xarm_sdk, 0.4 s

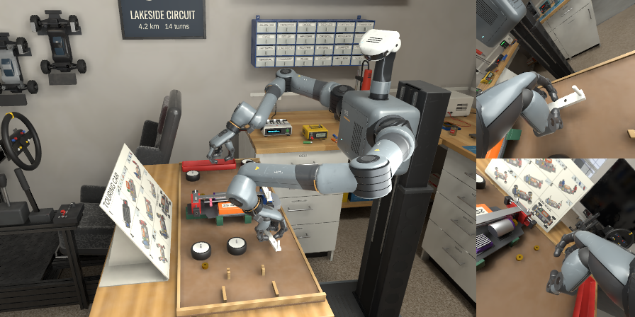R 603 -131 134, 0 0 -100, 98 22 0, 16, tips 17 23 107, 26 69 109, 6 44 75, -13 40 67. L 469 263 41, 0 0 -100, 90 43 0, 5, tips 17 -31 107, 25 -60 109, 6 -45 64, -13 -42 57. Base. Camera 670 1166 737, -10 -91 -41, -99 10 1
right.set_servo_cartesian([602.9, -131.3, 134.0, -179.8, -0.1, 102.5])
right.set_gripper_position(143)
right.move_thumb(17.0, 23.5, 107.2)
right.move_index(25.9, 68.6, 109.0)
right.move_middle(5.6, 43.7, 74.7)
right.move_ring(-13.1, 40.1, 66.7)
left.set_servo_cartesian([468.7, 263.3, 40.6, 179.8, 0.0, 115.3])
left.set_gripper_position(44)
left.move_thumb(16.9, -30.8, 106.9)
left.move_index(25.1, -59.7, 108.5)
left.move_middle(5.6, -44.8, 63.8)
left.move_ring(-13.5, -42.0, 57.0)
base.move(0.0, 0.0, 0.0)

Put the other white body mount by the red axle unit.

right.set_servo_cartesian([602.8, -131.4, 134.2, -179.8, -0.1, 102.5])
right.set_gripper_position(144)
right.move_thumb(17.1, 23.8, 107.2)
right.move_index(25.7, 68.7, 108.9)
right.move_middle(5.6, 43.6, 74.6)
right.move_ring(-13.2, 40.3, 66.1)
left.set_servo_cartesian([504.0, 233.4, 58.7, 179.7, 0.5, 140.9])
left.set_gripper_position(0)
left.move_thumb(18.3, -37.3, 104.6)
left.move_index(24.2, -52.9, 105.0)
left.move_middle(5.6, -44.9, 63.8)
left.move_ring(-13.2, -41.3, 57.5)
base.move(-0.1, 0.0, 0.0)
